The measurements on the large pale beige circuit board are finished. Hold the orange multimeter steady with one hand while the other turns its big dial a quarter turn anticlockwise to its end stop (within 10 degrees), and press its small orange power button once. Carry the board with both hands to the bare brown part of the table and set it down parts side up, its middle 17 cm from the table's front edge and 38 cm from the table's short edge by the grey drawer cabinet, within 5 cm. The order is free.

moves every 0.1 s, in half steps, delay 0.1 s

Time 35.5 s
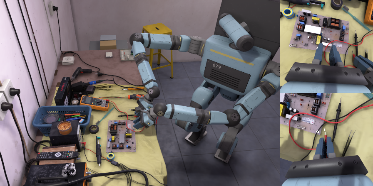C539 R500758515445579473457501590007e498678613 L498746481426567497496500600022e631727480

R475500546502558496500
R464510536502546494500
R453516519502528494500
R457512507500514496500e500502502
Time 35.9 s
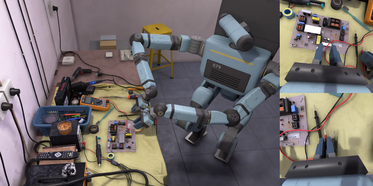C539 R493758523442581495492500600007e498679614 L498746481426567497496500600022e631727480

R468506502
R482500499500500500500
hold
R500500500
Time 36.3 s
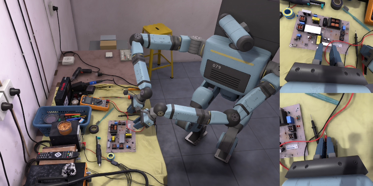C539 R487760523443582497495500600007e498680614 L498746481426567497496500600022e631728480

hold
R500500500500500500510 L500500500500500500508
R500500500500500500509
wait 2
R500496500
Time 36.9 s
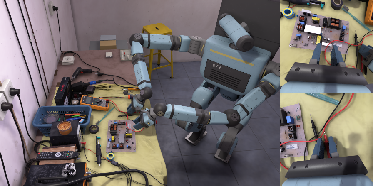C539 R487760524443582497495500600017e498680614 L498746481426567497496500600030e631728480

R500480500
R500460498500502500500
R497440492496510496500
R489432481493522492500
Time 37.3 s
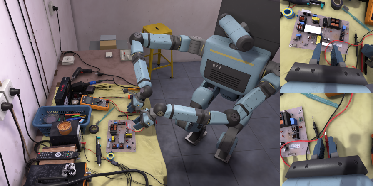C539 R487757523443582497496500600016e498678615 L498746481426567497496500600030e631728480

R476448464487544485500e506484466
R467470446481566479500
R464480438479574477500
R464484438478574475500
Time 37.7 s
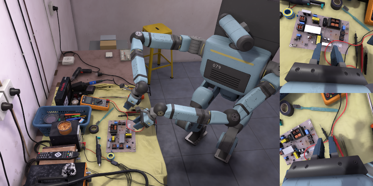C539 R483744516453588506529509595016e499675609 L498746481426567497496500600030e631727480

R464482436478574475500e514516433
R464486434477574477500e518514431 L500502500
R466498434477574477500 L502520502500500496500
R466514440479570477500 L502540506501500492500
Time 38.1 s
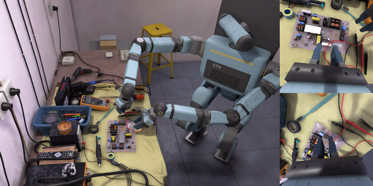C539 R474740501477597511579512561016e502679593 L498747481426567497496500600030e631728480

R469530446483560481500 L502548506501500492500
R475536454485550485500 L502548504500500494500
R480532467489536489500 L500538502
R485524477490524493500 L500524502
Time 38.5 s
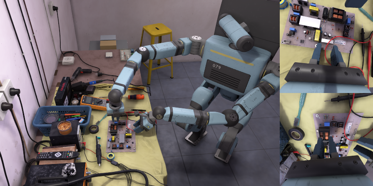C539 R468745489497600504599503516016e507688579 L498756481429571497496500600030e631730482

R493512488494514498500 L502512500
hold
R500500502
hold
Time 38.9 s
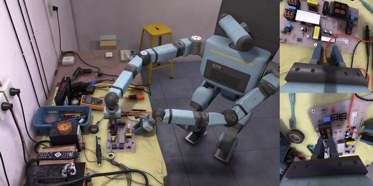C539 R466748486500600500600500504016e509692576 L498760482429571497496500600030e631731483

hold
hold
R500500500500500500538 L500500500500500500470
hold
hold
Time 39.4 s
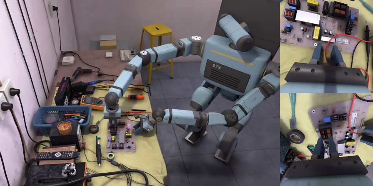C539 R466748486500600500600500504016e509692576 L498760482430571497496500600030e631731483

hold
hold
hold
L504490502
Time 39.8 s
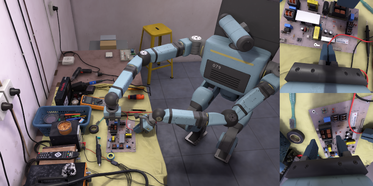C539 R466748486500600500600500504054e509692576 L498760482430571497496500600002e631731483

L512474503
L525470514
L542480533
L549496543
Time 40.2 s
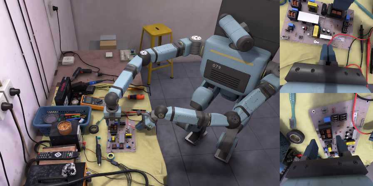C539 R466748486500600500600500504054e509692576 L502755484429571497495500600002e633732479

L549510545
L540518537
L525522524
L513520513
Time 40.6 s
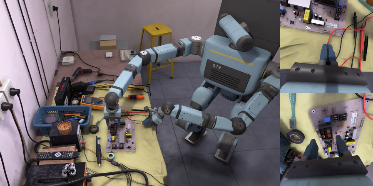C539 R466748486500600500600500504054e509692576 L512757493429571497495500600002e641739475

L504510504
hold
L500500500
hold
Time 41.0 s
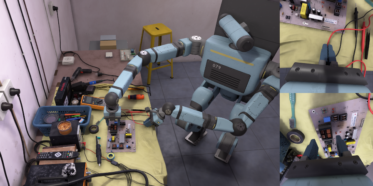C539 R466748486500600500600500504054e509692576 L513759494430571497496500600002e643741474

hold
hold
hold
L500500500500500500540
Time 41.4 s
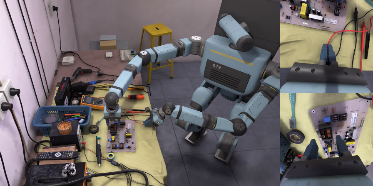C539 R466748486500600500600500504054e509692576 L513759494430571497496500600002e643741474

L500500500500500500540
L500500500500500500540
L500500500500500500540
L500500500500500500540
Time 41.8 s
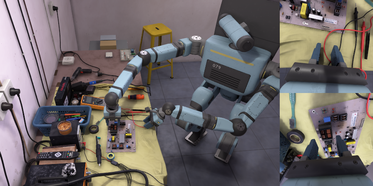C539 R466748486500600500600500504054e509692576 L513759494430571497496500600043e643741474

L500500500500500500533
hold
hold
L500492498500500502500
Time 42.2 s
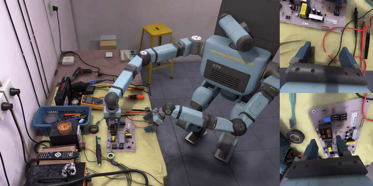C539 R466748486500600500600500504054e509692576 L513759494430571497496500600084e643741474

L496472496500500506500e500498500
L485458485499500512500
L462460467498500524500
L443470454498500534500
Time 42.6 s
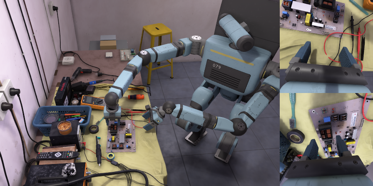C539 R466748486500600500600500504054e509691576 L511752491424565497496500600084e643740474

L437484450498500534500
L443494454498500530500
L456498465498500524500
L471500478499500518500
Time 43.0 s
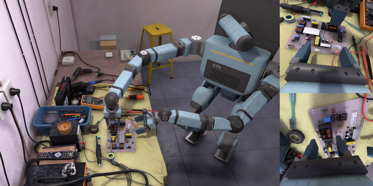C539 R466748486500600500600500504054e509691576 L498749481411546496496500600084e639738477

L487500489
hold
hold
hold
R500520500 L486510499
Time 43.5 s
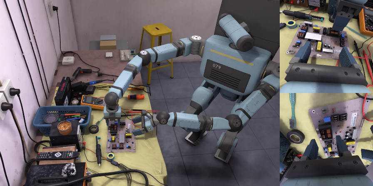C539 R466748486500600500600500504054e509691576 L495749479409541496496500600084e637737479

R498540500 L472520498
R496548500e505518490 L474528498
R498542500e505514492 L482528499
R502532498 L490524497
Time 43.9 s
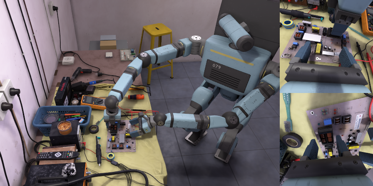C539 R465755486500600500600500504054e509695575 L490753479409541496496500600084e633735483

R500524500 L494518500
R500512500 L498512500
L500502500
hold
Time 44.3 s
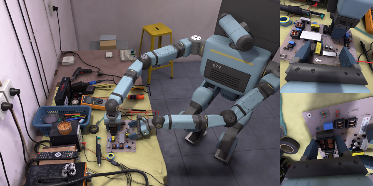C539 R465761486500600500600500504054e510697574 L489757479409541496496500600084e631734486

hold
R500500500500500500460 L500500500500500500460
R500500500500500500460 L500500500500500500460
R500500500500500500460 L500500500500500500460
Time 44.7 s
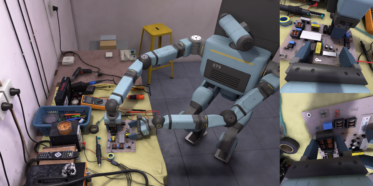C539 R466761486500600500600500504046e510697574 L489757479409541496496500600083e631734486

R500500500500500500490 L500500500500500500460
R500498500500500500490 L500496498500500500490
R500482500500500500490 L500480498500500500490
R502462496500502500500 L502462494500502500490
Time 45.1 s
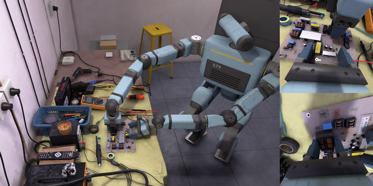C539 R466760486500600500600500504043e510697574 L489757479409541496496500600073e631734485

R513444487500506502500 L511444479500506502500
R524438475500512502500 L522438463500512502500
R532438466500516500500 L527438450500516500500
R534442462500518500500e518464473 L530440446500518500500
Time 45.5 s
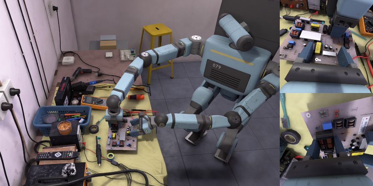C539 R469749482500600500600500496043e510692573 L492745473409541503503500600073e634731479

R535444460500518502500e520468469 L530444446500518502500
R533448462500516502500e522476473 L527448448498516502500
R526460472500512500500 L521460459498512500500
R517470481500508500500 L514470471500508500500
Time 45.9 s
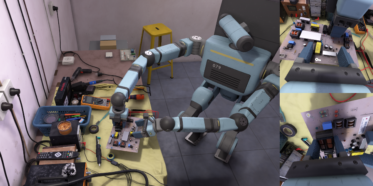C539 R477737473501600500599499483043e515686566 L498734461410541516517500599073e638726470

R509484491500504502500 L507484484500504500500
L502494494
R500500500
hold
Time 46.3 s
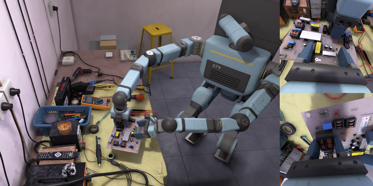C539 R478734471501600500598499480043e517685563 L499731459411541519520499598073e639724468

hold
hold
hold
hold
